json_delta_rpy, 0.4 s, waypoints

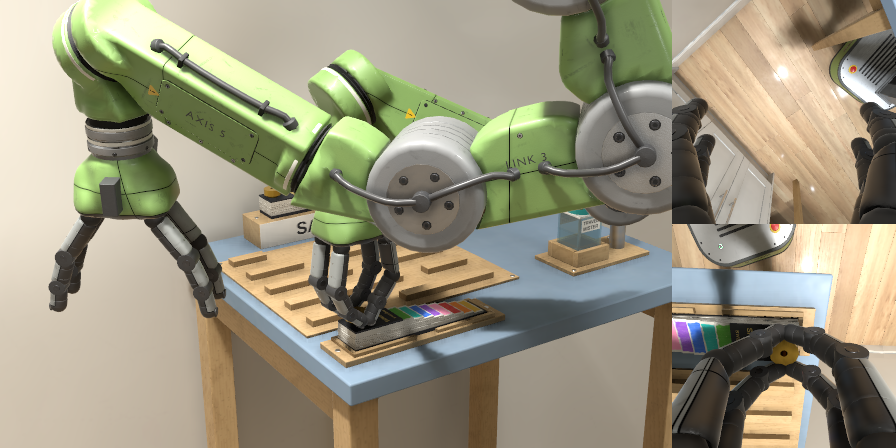R 380 95 893, 0 0 -100, 26 96 0, 0, tips 19 -5 146, 18 6 146, -18 6 146, -18 -4 146. L 442 351 987, 6 -6 -100, -83 -56 -2, 126, tips 18 74 147, 18 -74 147, -18 -74 147, -18 74 147. Base. Camera -285 882 1368, 62 -71 -34, -76 -65 -3

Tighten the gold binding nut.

{"right": {"position": {"x": 1.4, "y": 1.1, "z": 0.0}, "rotation": {"roll": -0.2, "pitch": 0.0, "yaw": -51.6}, "thumb": {"thumb_x": -0.5, "thumb_y": 11.0, "thumb_z": -5.5}, "index": {"index_x": 0.0, "index_y": -14.0, "index_z": -7.0}, "middle": {"middle_x": 0.0, "middle_y": -17.1, "middle_z": -8.4}, "ring": {"ring_x": 0.0, "ring_y": 15.3, "ring_z": -7.8}}, "left": {"position": {"x": 0.3, "y": 0.2, "z": -0.2}, "rotation": {"roll": 0.0, "pitch": 0.1, "yaw": 0.0}}}
